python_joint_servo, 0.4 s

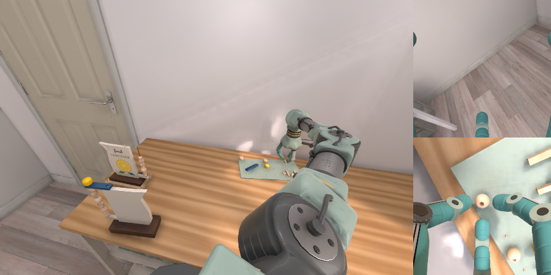R joints 109 107 -115 47 113 -93 -93, 76 -849 826, -5 -10 -99, 45 89 -12, 28, tips 0 -22 147, 19 11 147, -19 11 146. L joints 4 70 62 133 -138 106 -95, 379 486 1234, 97 4 -25, 6 -100 4, 142, tips 0 82 147, 71 -41 147, -71 -41 147. Torso joints 317. Base. Head -56 33. Camera 71 -75 1372, 47 -70 -54, -83 -56 0
right.servo_j([1.904, 1.865, -2.006, 0.826, 1.964, -1.625, -1.617])
right.gripper.move(0.028)
right.move_thumb(0.000, -0.022, 0.147)
right.move_index(0.019, 0.011, 0.147)
right.move_middle(-0.019, 0.011, 0.146)
left.servo_j([0.066, 1.230, 1.082, 2.325, -2.400, 1.848, -1.654])
left.gripper.move(0.142)
left.move_thumb(0.000, 0.082, 0.147)
left.move_index(0.071, -0.041, 0.147)
left.move_middle(-0.071, -0.041, 0.147)
torso.move(0.317)
base.move(0.000, 0.000, 0.000)
head.move(-0.978, 0.575)

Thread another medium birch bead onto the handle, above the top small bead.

right.servo_j([1.919, 1.873, -2.001, 0.843, 1.949, -1.639, -1.600])
right.move_thumb(0.000, -0.021, 0.147)
left.servo_j([0.066, 1.231, 1.082, 2.325, -2.400, 1.848, -1.653])
